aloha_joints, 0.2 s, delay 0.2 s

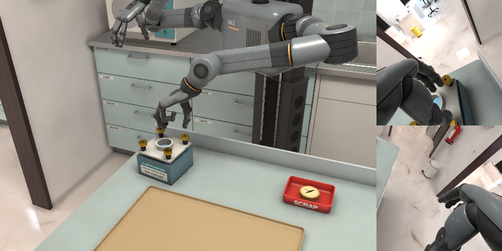R joints 39 71 -5 139 71 -104 58, 477 -226 1187, 1 0 -100, 100 0 1, 96, tips 17 -13 122, 29 106 123, 6 107 125, -18 107 121. L joints 79 78 -81 122 86 -41 13, 554 120 1008, -1 0 -100, -64 77 1, 47, tips 17 -15 123, 26 -79 125, 6 -79 124, -13 -40 67. Torso joints 666. Base. Camera 1141 962 1570, -53 -70 -49, -78 62 -3
[1.379, 1.362, -1.421, 2.124, 1.499, -0.716, 0.231, 0.49, 0.017, -0.015, 0.123, 0.026, -0.079, 0.125, 0.006, -0.079, 0.124, -0.013, -0.040, 0.067, 0.676, 1.243, -0.089, 2.422, 1.244, -1.807, 1.015, 1.00, 0.017, -0.013, 0.122, 0.029, 0.106, 0.123, 0.006, 0.107, 0.125, -0.018, 0.107, 0.121, 0.666, 0.000, 0.000, 0.000]

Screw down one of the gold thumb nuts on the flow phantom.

[1.283, 1.399, -1.383, 2.223, 1.148, -0.783, 0.712, 0.93, 0.017, 0.009, 0.123, 0.029, -0.101, 0.124, 0.006, -0.102, 0.124, -0.013, -0.040, 0.066, 0.672, 1.243, -0.090, 2.423, 1.240, -1.804, 1.014, 1.00, 0.017, -0.013, 0.122, 0.029, 0.106, 0.124, 0.006, 0.107, 0.125, -0.018, 0.107, 0.121, 0.668, 0.000, 0.000, 0.000]
